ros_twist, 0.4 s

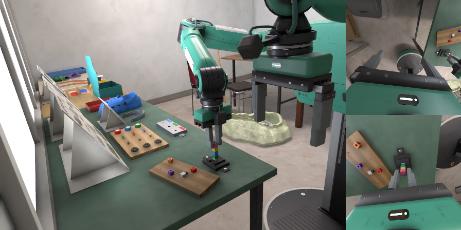R 557 -57 80, -1 0 -100, -100 -9 1, 22. L 609 258 264, 0 0 -100, 0 -100 0, 110. Camera 921 532 443, -34 -87 -35, -91 40 -11

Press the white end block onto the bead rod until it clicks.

right_twist: {linear: {x: 0.034, y: 0.006, z: 0.066}, angular: {x: 0.00, y: 0.00, z: -0.24}}
right_gripper: {position: 0.022}
left_twist: {linear: {x: 0.000, y: 0.000, z: 0.000}, angular: {x: 0.00, y: 0.00, z: 0.00}}
left_gripper: {position: 0.110}
